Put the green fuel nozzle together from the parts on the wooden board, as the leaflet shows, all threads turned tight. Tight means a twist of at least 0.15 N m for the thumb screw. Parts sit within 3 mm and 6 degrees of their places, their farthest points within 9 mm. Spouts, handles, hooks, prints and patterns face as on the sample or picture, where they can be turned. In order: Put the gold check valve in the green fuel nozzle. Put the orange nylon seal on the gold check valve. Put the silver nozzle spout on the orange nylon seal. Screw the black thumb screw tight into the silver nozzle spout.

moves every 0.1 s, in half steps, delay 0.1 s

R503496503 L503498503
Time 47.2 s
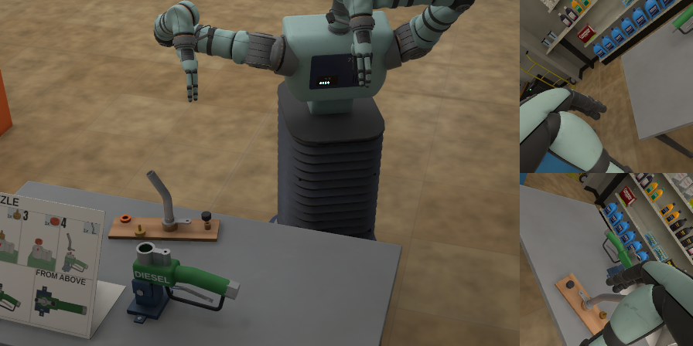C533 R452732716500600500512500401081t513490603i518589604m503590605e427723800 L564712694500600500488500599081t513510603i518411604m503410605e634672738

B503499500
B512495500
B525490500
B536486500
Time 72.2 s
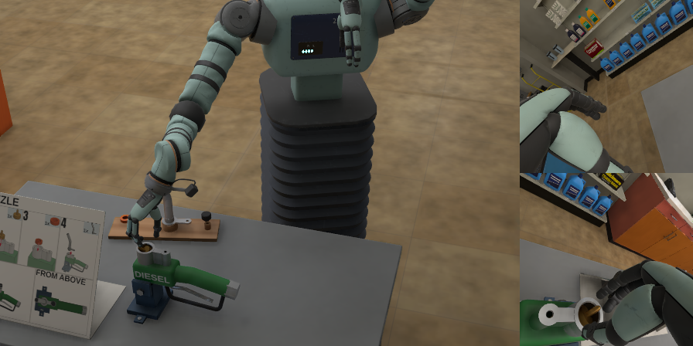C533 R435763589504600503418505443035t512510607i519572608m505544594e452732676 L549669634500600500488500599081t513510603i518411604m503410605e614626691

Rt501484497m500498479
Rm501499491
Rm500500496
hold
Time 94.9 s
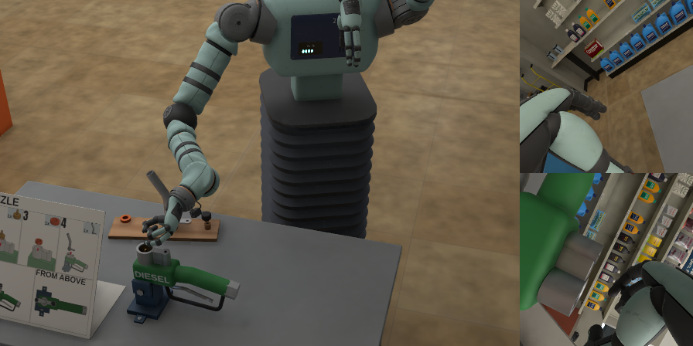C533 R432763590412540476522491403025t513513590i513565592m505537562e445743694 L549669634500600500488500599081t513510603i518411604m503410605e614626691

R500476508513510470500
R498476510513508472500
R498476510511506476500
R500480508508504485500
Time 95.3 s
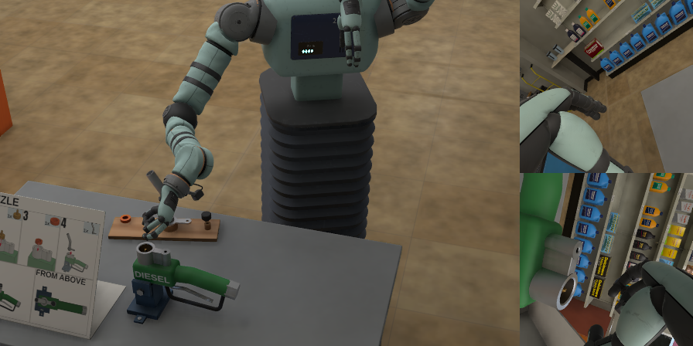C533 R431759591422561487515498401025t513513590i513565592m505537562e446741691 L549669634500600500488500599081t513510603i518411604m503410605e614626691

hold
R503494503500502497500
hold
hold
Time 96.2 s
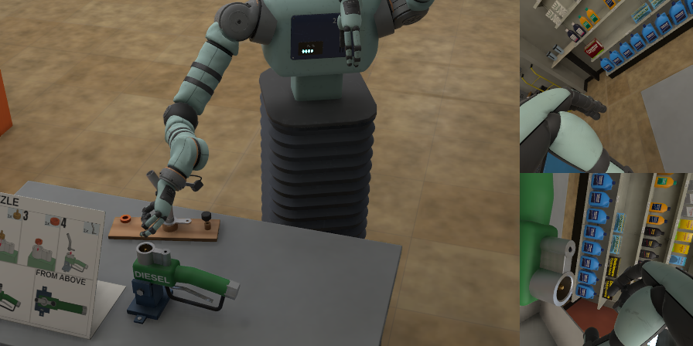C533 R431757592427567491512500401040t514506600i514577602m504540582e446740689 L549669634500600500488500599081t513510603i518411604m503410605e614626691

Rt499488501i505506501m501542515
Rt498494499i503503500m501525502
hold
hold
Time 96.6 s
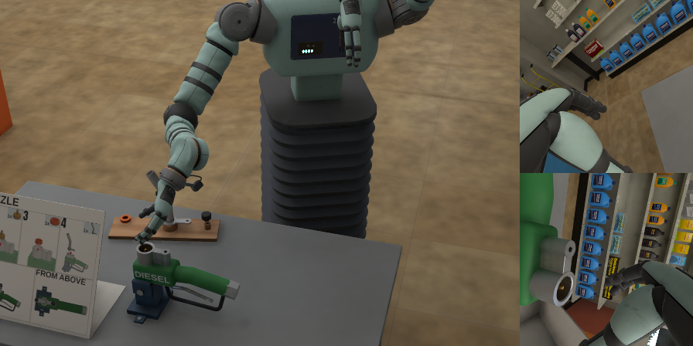C533 R431757592427567491512500401081t514491603i520588604m505587605e446740689 L549669634500600500488500599081t513510603i518411604m503410605e614626691

hold
hold
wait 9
R495498518499502499500t500508501i500494501m500496500
R487504536499504496500t500514501i500488501m500490500
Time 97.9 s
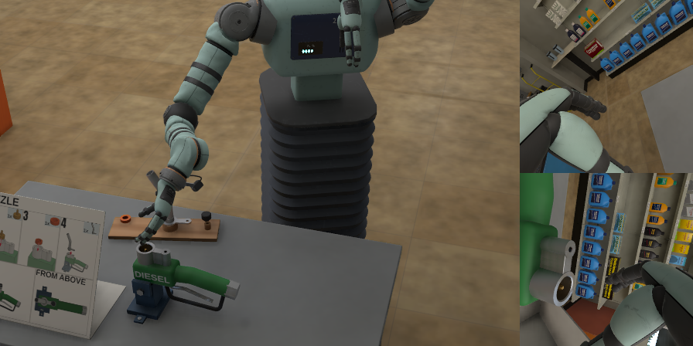C533 R431758593427568491512500401081t513491604i520588605m505588605e446741691 L549669634500600500488500599081t513510603i518411604m503410605e614626691

R477510558498508491500t500516501i500486501m500487501
R468512575496512487500t500513500i500488500m500487500
R464516586495516480500t500512500i500489500m500488500
R463516590496518477500t500506500i500490500m500489500
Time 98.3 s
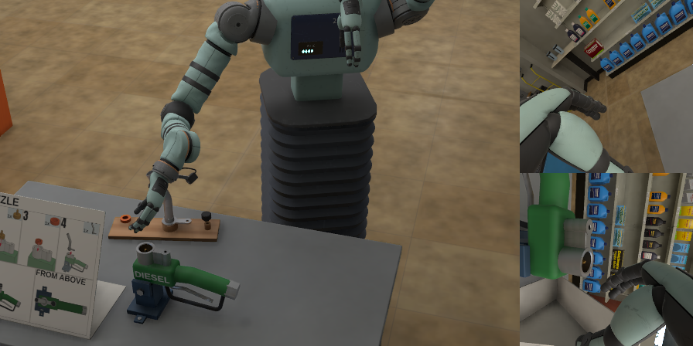C533 R424761608434575495503496400051t513509604i520571605m505573605e442746704 L549669634500600500488500599081t513510603i518411604m503410605e614626691

R464518592494520476500t500505500i500496500m500495500
R466520587494522476500t499500500i500500499
R466520585496522474500t500509499i500497499m500497499e496514571
R467520583494522473500t500501500i500498500m500498500e498510569
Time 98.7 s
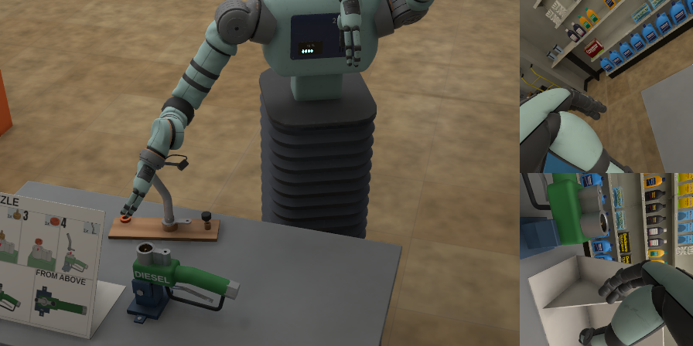C533 R417767627449586500487493401041t513514604i520567605m505567605e441750721 L549669634500600500488500599081t513510603i518411604m503410605e614626691

R469520582493522474500t501508499i500495500m500495499
R469522582496522474500t500497500i500500501m500500501
R470524581496522474500
R472528582494522473500
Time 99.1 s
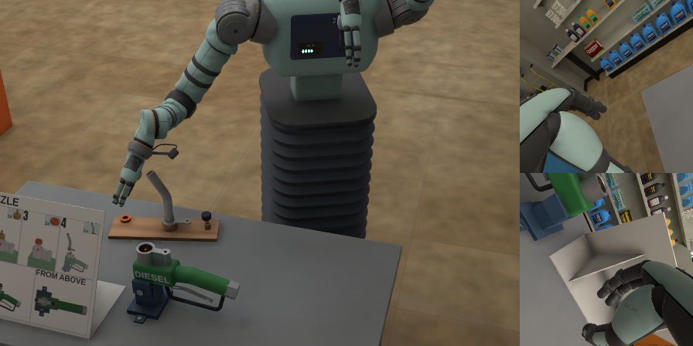C533 R411772643466594503472493404035t513517604i520564605m505564605e441752732 L549669634500600500488500599081t513510603i518411604m503410605e614626691

R474534585493522474500
R477540585494520476500
R486552580496520477500
R493562573496518477500
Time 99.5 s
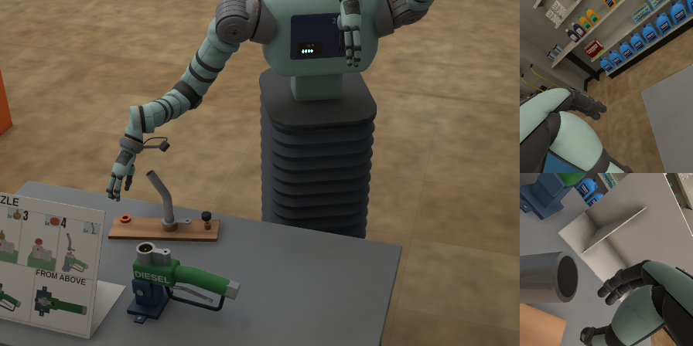C533 R406781661485599502456495410039t513514604i520565606m505565606e445752748 L549669634500600500488500599081t513510603i518411604m503410605e614626691

R498570561495514480500
R501572545498512486500
R497558524499508493500
R495538507499504496500
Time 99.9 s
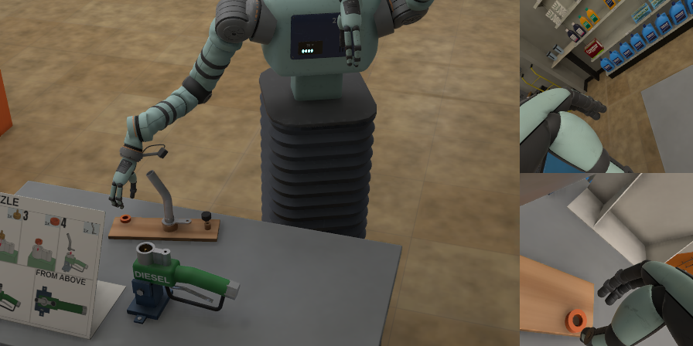C533 R406796673499600500446500416039t513514604i520565606m505565606e451752757 L549669634500600500488500599081t513510603i518411604m503410605e614626691

R497518500
hold
hold
hold
hold
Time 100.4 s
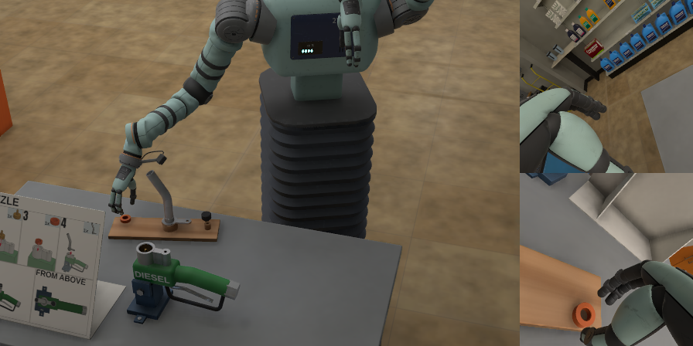C533 R405800673500600500445500416039t513514604i520565606m505565606e452753757 L549669634500600500488500599081t513510603i518411604m503410605e614626691

hold
R501496499
hold
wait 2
R499506499
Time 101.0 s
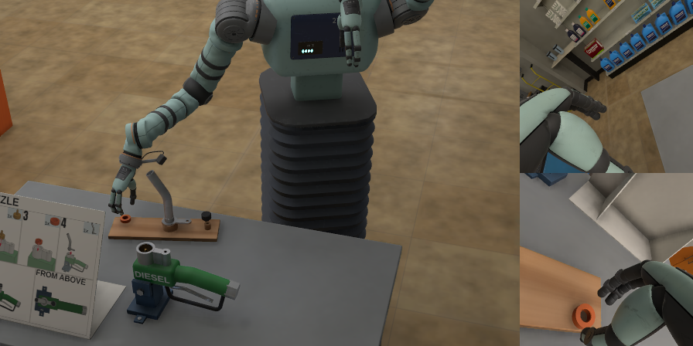C533 R405800672500600500445500416039t513514604i520565606m505565606e452753756 L549669634500600500488500599081t513510603i518411604m503410605e614626691

R497518494
R497524494
R497526497
R499522499
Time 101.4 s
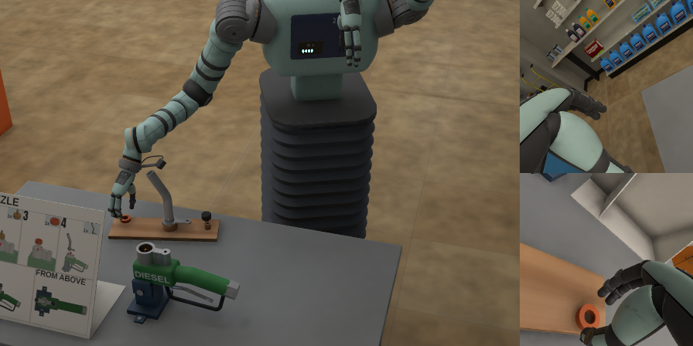C533 R404805671500600500445500416039t513514604i520565606m505565606e452754754 L549669634500600500488500599081t513510603i518411604m503410605e614626691

R500514500
R501506501
hold
hold
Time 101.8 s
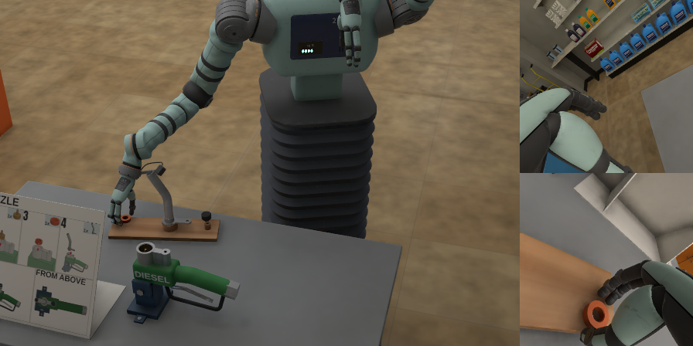C533 R404808671500600500445500416039t513514604i520565606m505565606e452754753 L549669634500600500488500599081t513510603i518411604m503410605e614626691

Rt500502501i500496500m500496500
Rt500504501i500494500m500494500
Rt500505500i500494499
Rt500505500i500493500m500494500
Rt500505500i500494500m500494500
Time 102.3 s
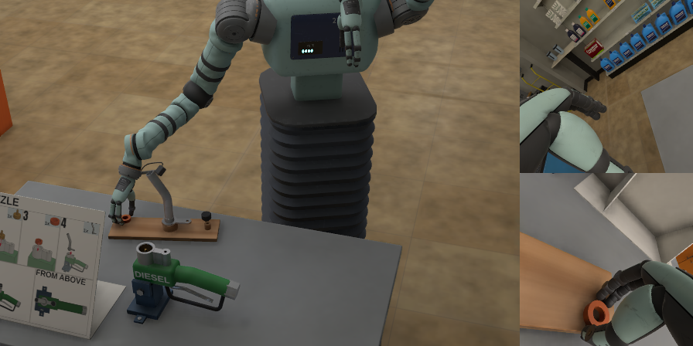C533 R404808671500600500445500416029t513517605i520559605m505560606e452754753 L549669634500600500488500599081t513510603i518411604m503410605e614626691

Rt500505500i500495500m500494500
Rt500501499i500498499m500498499
Rt500506498i500497499m500498498
Rt500507498m500498498
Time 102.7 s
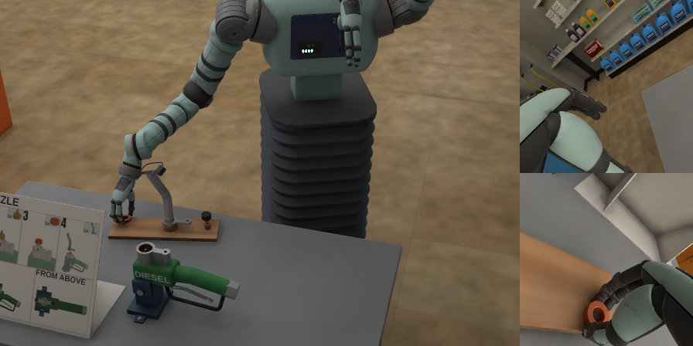C533 R404808671500600500445500416025t513518605i520555606m505556606e452754753 L549669634500600500488500599081t513510603i518411604m503410605e614626691

hold
Rm500497499
Rt501506499
hold
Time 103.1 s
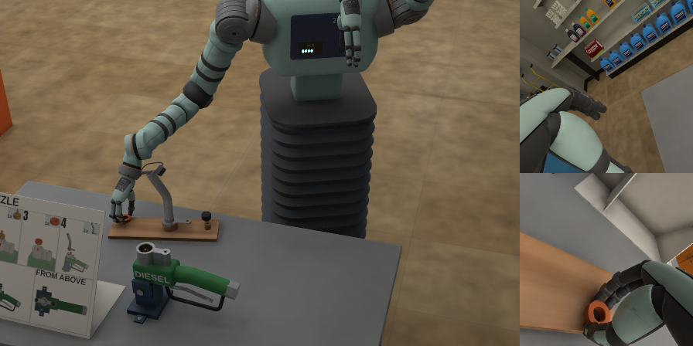C533 R404808671500600500445500416024t513520604i520555605m505557605e452754753 L549669634500600500488500599081t513510603i518411604m503410605e614626691

R501494501
R501480501
R501462499
R508440488500498500500
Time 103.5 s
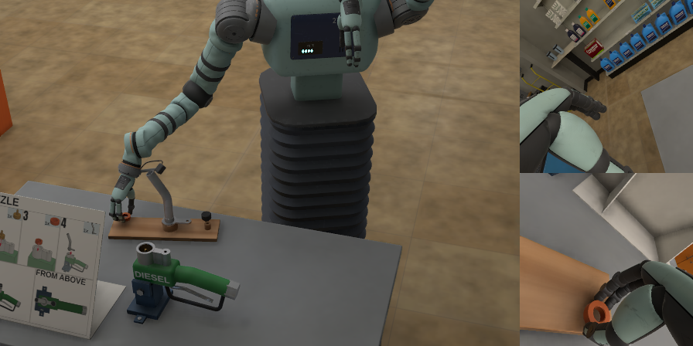C533 R404806670500600500445500416024t513519604i520555605m505557605e452754754 L549669634500600500488500599081t513510603i518411604m503410605e614626691

R513420475500496500500
R516410464500496500500
R518408457500494500500e476498468
R523414447500492500500
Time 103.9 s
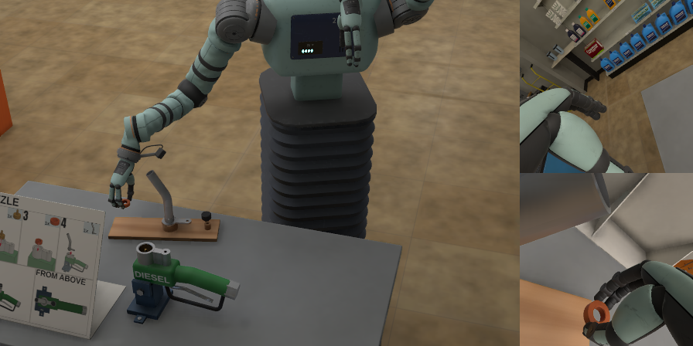C533 R406789664500600500447500415024t513519604i520555605m505557605e448753752 L549669634500600500488500599081t513510603i518411604m503410605e614626691

R527420438500492500500
R529430428500492500500
R532442422500492500500
R535452417500492500500
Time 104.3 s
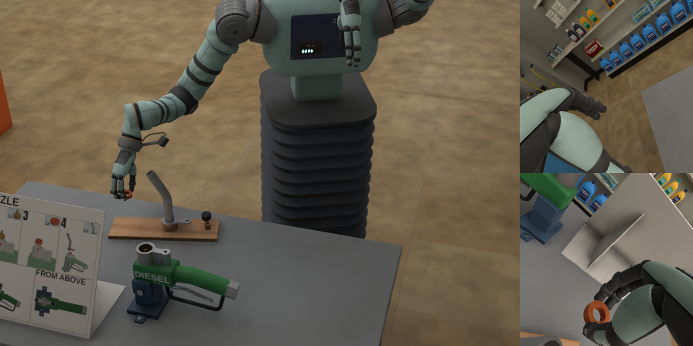C533 R413772647500600500453500411024t513519604i520555605m505557605e441752735 L549669634500600500488500599081t513510603i518411604m503410605e614626691

R537460413499492501500
R539466409497492500500
R539470409499492499500
R539474409500492500500
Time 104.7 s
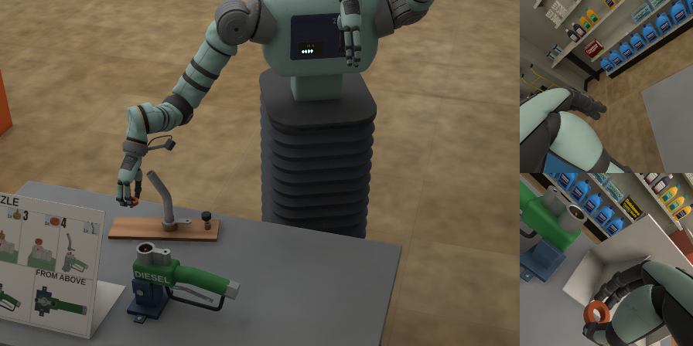C533 R421765627500600500459500409024t513519604i520555605m505557605e440749715 L549669634500600500488500599081t513510603i518411604m503410605e614626691

R539474409499492501500
R539476409497494500500
R539478409497494500500
R537484410499494501500
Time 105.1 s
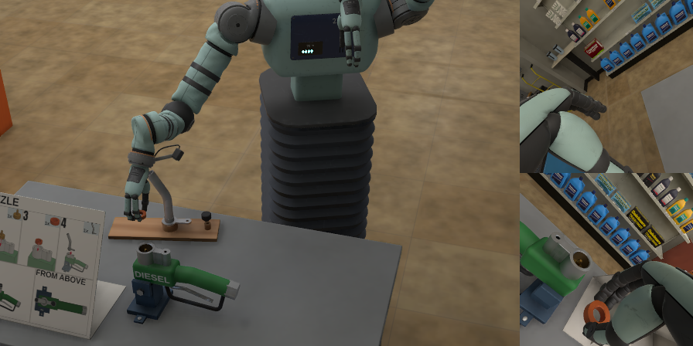C533 R428761609500600500463500407024t513519604i520555605m505557605e443745701 L549669634500600500488500599081t513510603i518411604m503410605e614626691

R531492418500496500500
R520504439
R509512462497498500500
R502508485
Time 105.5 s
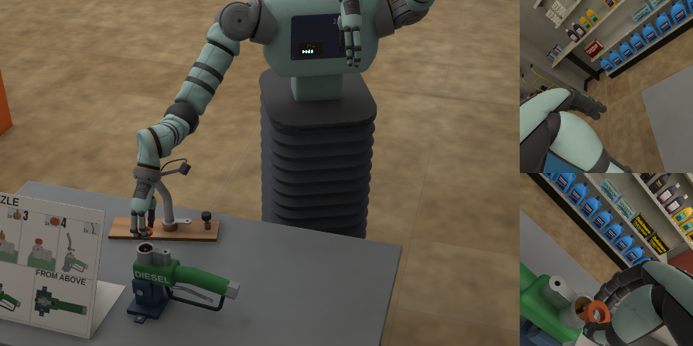C533 R434762591500600501466501406024t513519604i520555605m505557605e448737684 L549669634500600500488500599081t513510603i518411604m503410605e614626691

hold
R503498503
R503498503
R501498501
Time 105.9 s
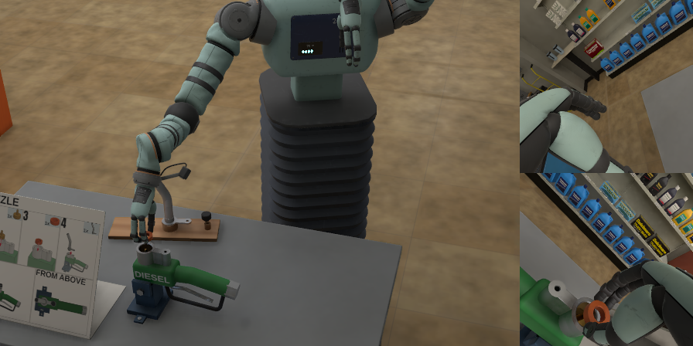C533 R434762591500600500466500406024t513519604i520555605m505557605e448737684 L549669634500600500488500599081t513510603i518411604m503410605e614626691

R500504497
R499512493
R499516493
R500516494
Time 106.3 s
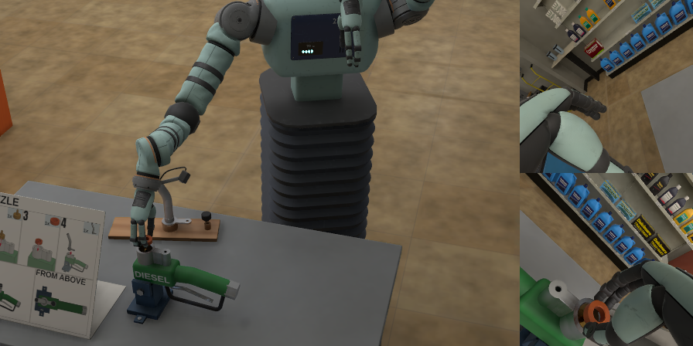C533 R433765589500600500466500406024t513519604i520555605m505557605e448737683 L549669634500600500488500599081t513510603i518411604m503410605e614626691

R501512499
R501506501
R503502503
hold
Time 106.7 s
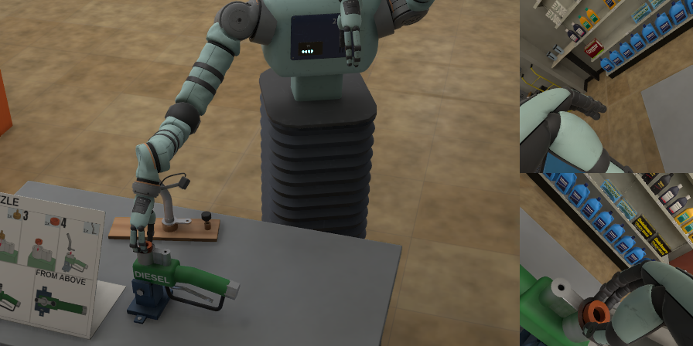C533 R433768589500600500466500406024t513519604i520555605m505557605e448737683 L549669634500600500488500599081t513510603i518411604m503410605e614626691

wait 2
Rt501503500i499498500m500499500
R501500501t500501500i500501500m500499500
Rt500499500m500501500
R500500503t500499500i500503500m500502500
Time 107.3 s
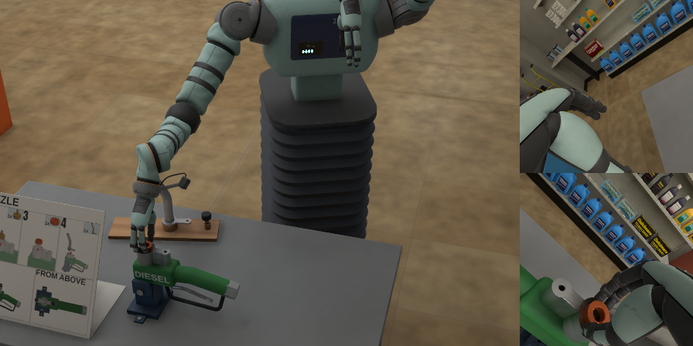C533 R433768589500600500466500406025t513518605i520555605m505557605e448737683 L549669634500600500488500599081t513510603i518411604m503410605e614626691

Rt500498500i500503500m500503500
Rt500498500i500504500m500504500
Rt500497499i500505500m500505500
Rt500499500i501506501
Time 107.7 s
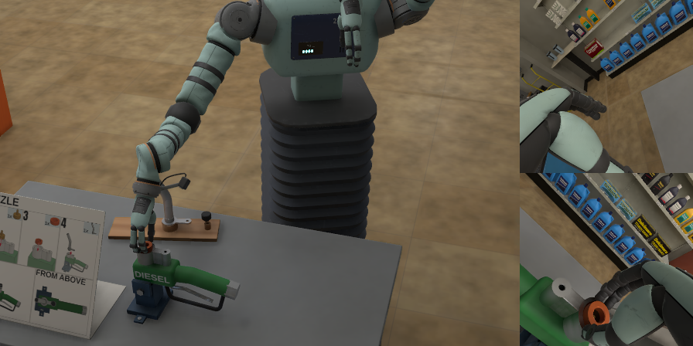C533 R433768589500600500466500406029t513516604i520557605m505559605e448737683 L549669634500600500488500599081t513510603i518411604m503410605e614626691

Rt500501500m500504501
Rt500501500i500502500
Ri500499500
hold
R501496501m500504501
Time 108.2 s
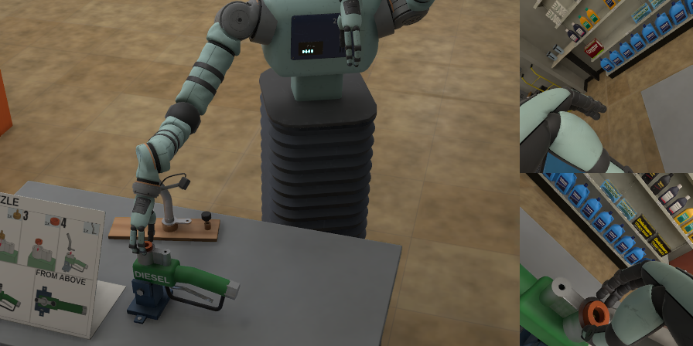C533 R433768589500600500466500406032t513516604i521561605m505561604e448737683 L549669634500600500488500599081t513510603i518411604m503410605e614626691

R501494501i500499500m500504502
R503490503
R501482504i500502500m500499500
R503482506
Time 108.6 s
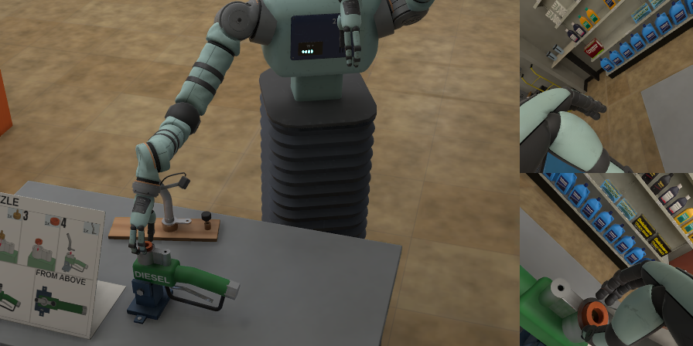C533 R433767589500600500466500406034t513516604i521561605m505564606e448737683 L549669634500600500488500599081t513510603i518411604m503410605e614626691

R503484506
R501488504i499501500
hold
hold
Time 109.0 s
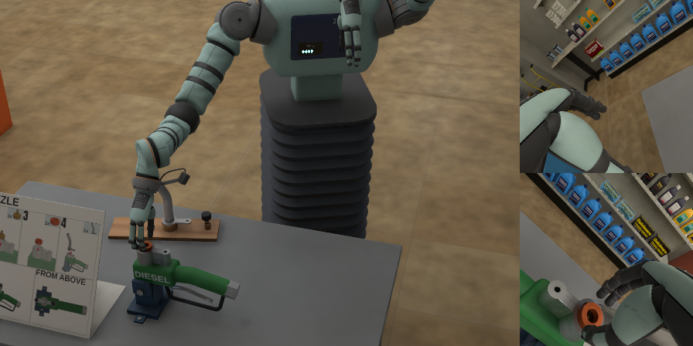C533 R433765589500600500466500406034t513516604i520563605m505563606e448737683 L549669634500600500488500599081t513510603i518411604m503410605e614626691

R503496503
hold
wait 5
Rt500505501i500494500m500494500
Rt500510501i500488500m500488500
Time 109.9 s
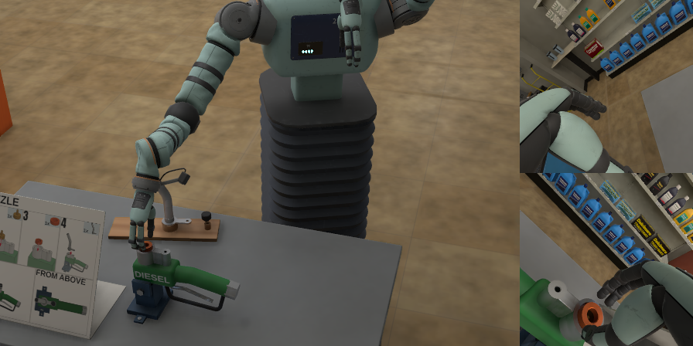C533 R433765589500600500466500406034t513516604i520562605m505563606e448737683 L549669634500600500488500599081t513510603i518411604m503410605e614626691

Rt500511500i500488500m500487500
Rt500505499i500497499m500497499
Rt501518494i499491497m500491496
Rt500504500i500498500m500498500
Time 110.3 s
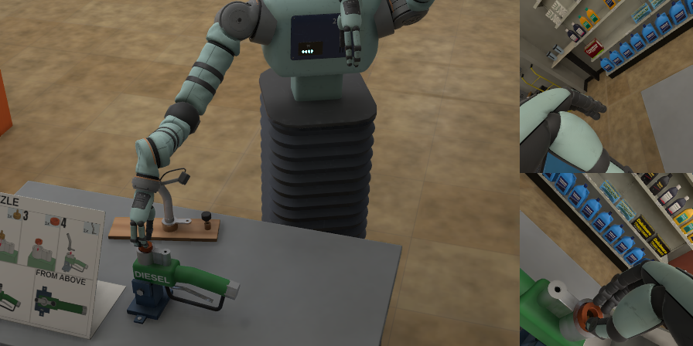C533 R433765589500600500466500406013t513526605i520552605m505551605e448737683 L549669634500600500488500599081t513510603i518411604m503410605e614626691

Rt501510497i499494499m500494498
Rt502519491i498489496m499489495
Rt500499500i501500500m500499500
Rt501507497i500496498m500497499
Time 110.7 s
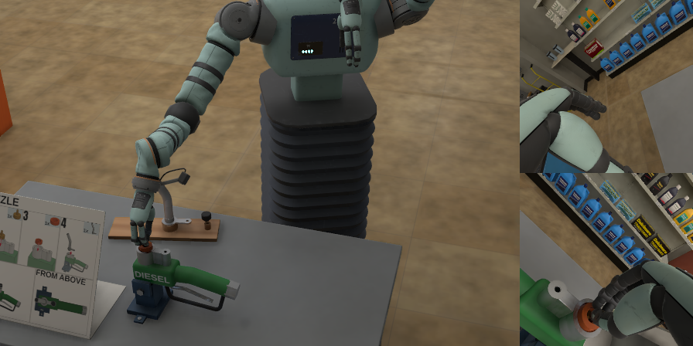C533 R433765589500600500466500406000t514539601i519545604m505543602e448737683 L549669634500600500488500599081t513510603i518411604m503410605e614626691

Rt499491504i501503502m500506503
R503498503t499492503
Ri500503501
hold
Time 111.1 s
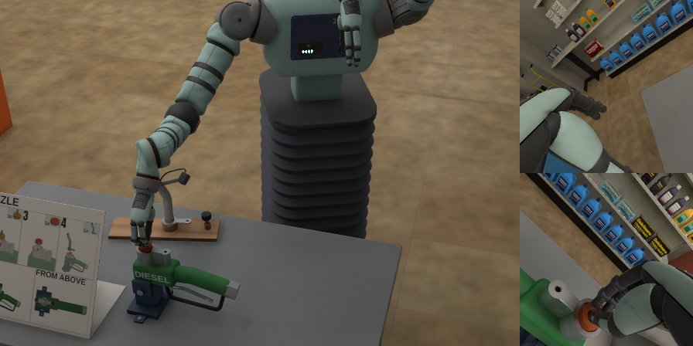C533 R433765589500600500466500406004t513532604i520548606m505548605e448737683 L549669634500600500488500599081t513510603i518411604m503410605e614626691

R500498503
hold
R503498503
R503500503
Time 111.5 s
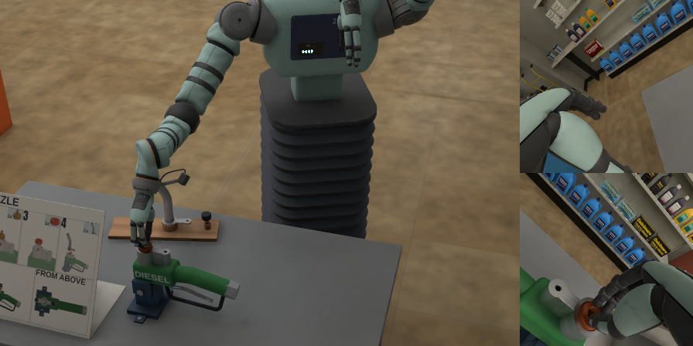C533 R433766589500600500466500406007t513530604i520549605m505549605e448737683 L549669634500600500488500599081t513510603i518411604m503410605e614626691

R501502501
R501504501
R501506501
R501508501i501500500
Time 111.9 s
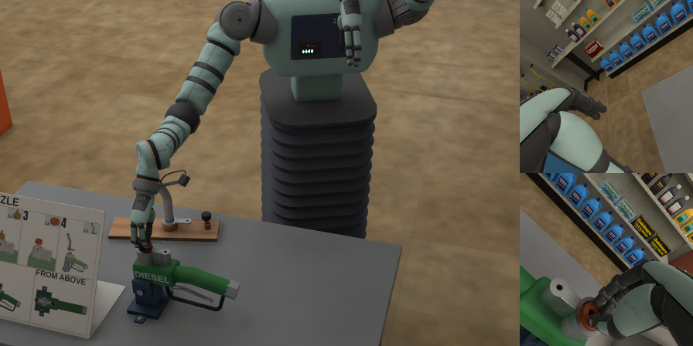C533 R433767589500600500466500406007t513530604i520549605m505549605e448737683 L549669634500600500488500599081t513510603i518411604m503410605e614626691

R501510501m501500500
R501510501
R501508501i500501501
R501508501
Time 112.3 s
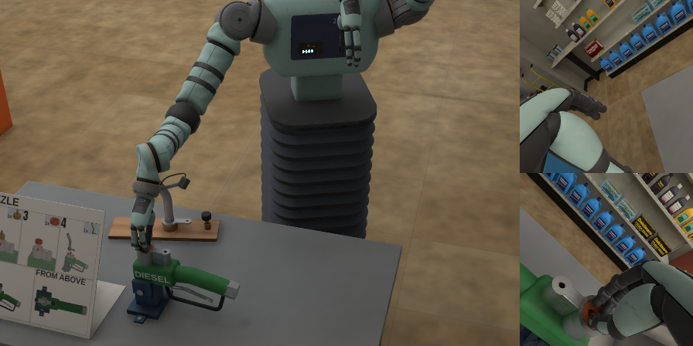C533 R433768589500600500466500406006t513530604i520548605m506549605e448737684 L549669634500600500488500599081t513510603i518411604m503410605e614626691

Rm500501501
R503504503t500500501
hold
Ri500503500
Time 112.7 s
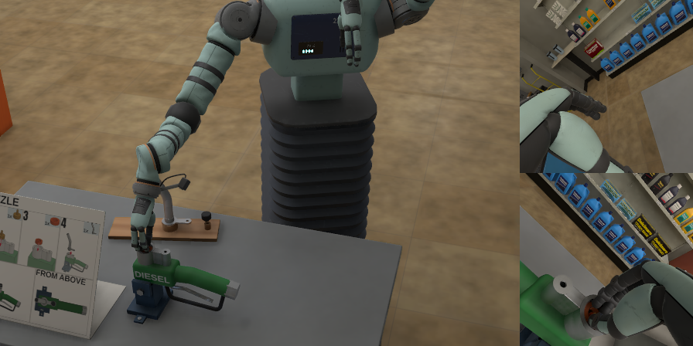C533 R433769589500600499466499406006t513530605i520548605m506548605e448737684 L549669634500600500488500599081t513510603i518411604m503410605e614626691

Rt500499500
R501496501t500494500i501508500m499507501
R503482503t500486500i501515501m499514501
R499464517t500478499i501522500m499522500
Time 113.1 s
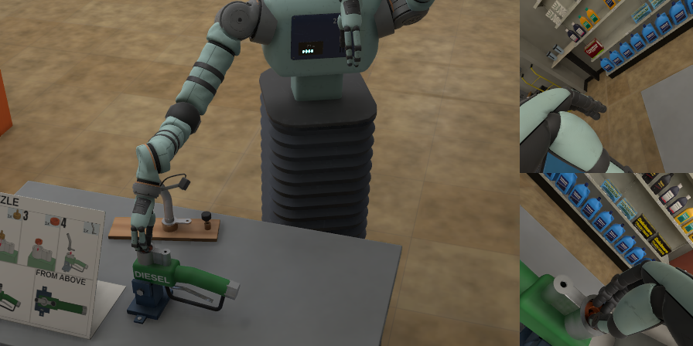C533 R433768589500600500466500406015t513526605i520554605m505554606e448737683 L549669634500600500488500599081t513510603i518411604m503410605e614626691

R499452541499496499500t500479498i500518499m500514499
R498456569496494496500t500492499i499506499m500505499
R497474589496492493500t500500501i499498500
R495486599496488490500t500504501i500496501
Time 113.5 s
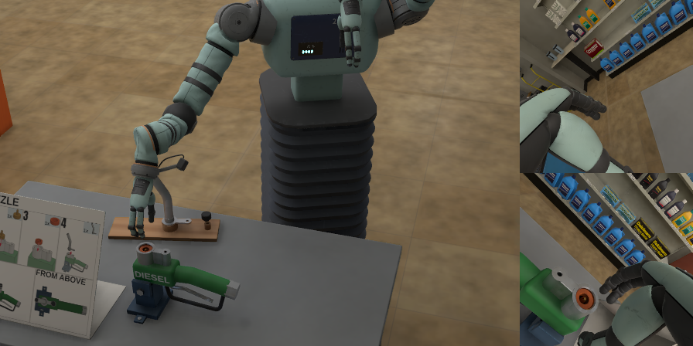C533 R432760602503600497469498405045t513510604i520568605m505567605e444742694 L549669634500600500488500599081t513510603i518411604m503410605e614626692

R493490603496486490500
R495492602496486490500e484526587
R495494602495486488500
R495492602496486487500
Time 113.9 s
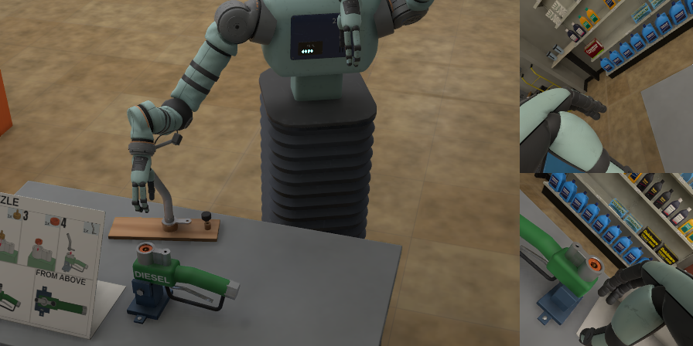C533 R431759624511599494479496402041t513513605i520566606m505566605e440748714 L549669634500600500488500599081t513510603i518411604m503410605e614626691

R495492602496486487500
R495492602495486488500e494504592
R493492603495486488500e501502591
R493494600496488490500e505498589
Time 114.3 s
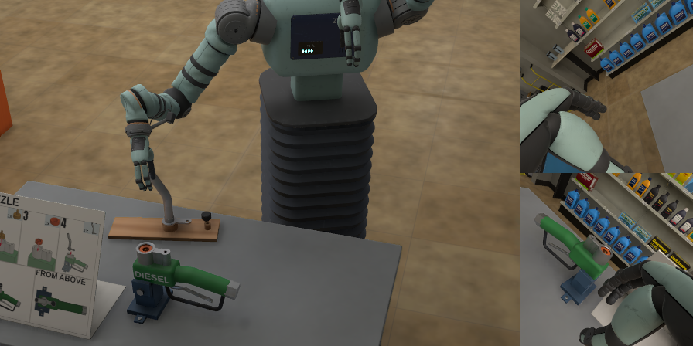C533 R429757645520598492489494401040t513513605i520566606m505566605e438750735 L549669634500600500488500599081t513510603i518411604m503410605e614626691

R495498593498490491500e508494584
R497504578497492494500e513496569
R499510555e516500548
R500510530500498497500e511502525
